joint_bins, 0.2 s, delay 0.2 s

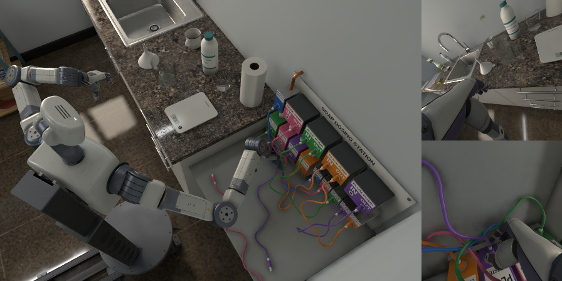R joints 25 61 -19 84 36 -70 -86, 562 -635 46, 34 -86 -38, 32 49 -81, 12, tips 15 28 124, 15 66 125, 6 44 73, -10 41 64, -22 39 61. L joints 93 60 -60 140 79 -102 75, 401 199 272, 0 0 -100, -100 0 0, 96, tips 15 12 123, 21 -106 124, 4 -106 125, -13 -107 122, -28 -104 102. Torso joints 633. Base. Camera -152 -688 1375, 42 26 -87, 47 -88 -4

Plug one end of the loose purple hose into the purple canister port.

127 129 128 129 128 129 128 31 128 128 128 128 127 128 128 128 128 128 127 129 128 128 128 128 128 128 128 128 128 128 255 128 128 128 128 128 128 128 128 128 128 128 128 128 128 128 128 128 128 128
